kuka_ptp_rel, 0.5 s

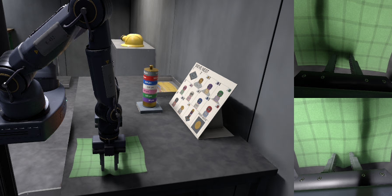R joints 10 47 -16 121 -54 9 -53, 348 -295 13, 0 0 -100, 100 -6 0, 35. L joints -41 74 0 93 -32 31 -22, 359 -114 13, 0 1 -100, -100 6 0, 35. Torso joints 573. Base. Camera 302 -970 552, 23 90 -37, 97 -23 5

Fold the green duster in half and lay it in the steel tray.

R: PTP_REL {A1 0.00, A2 0.01, A3 -0.11, A4 -0.02, A5 -0.07, A6 0.00, A7 -0.01}
R: GRIP(18.9)
L: PTP_REL {A1 0.08, A2 -0.06, A3 0.02, A4 0.15, A5 -0.03, A6 -0.30, A7 0.00}
L: GRIP(15.8)
